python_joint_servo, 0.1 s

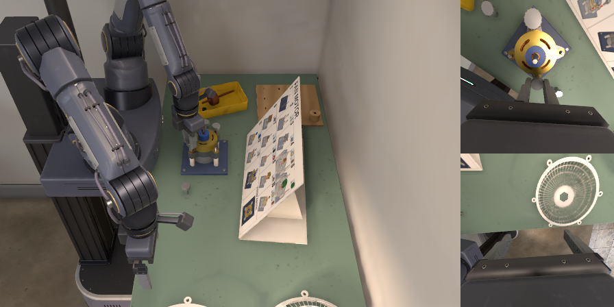R joints 21 1 -37 101 -11 62 -53, 230 -542 256, 0 0 -100, 0 -100 0, 110. L joints -62 47 -15 118 -3 32 90, 275 -58 117, 0 0 -100, 59 -80 0, 24. Torso joints 580. Base. Camera 402 -1026 1086, 0 69 -73, 100 0 0
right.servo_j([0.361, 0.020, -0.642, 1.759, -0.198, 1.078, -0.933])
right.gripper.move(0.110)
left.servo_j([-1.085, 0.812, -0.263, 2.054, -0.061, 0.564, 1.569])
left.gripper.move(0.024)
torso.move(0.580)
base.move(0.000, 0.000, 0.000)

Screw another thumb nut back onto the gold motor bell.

right.servo_j([0.361, 0.020, -0.642, 1.758, -0.199, 1.079, -0.932])
left.servo_j([-0.964, 0.799, -0.120, 2.053, -0.255, 0.577, 1.216])
left.gripper.move(0.000)
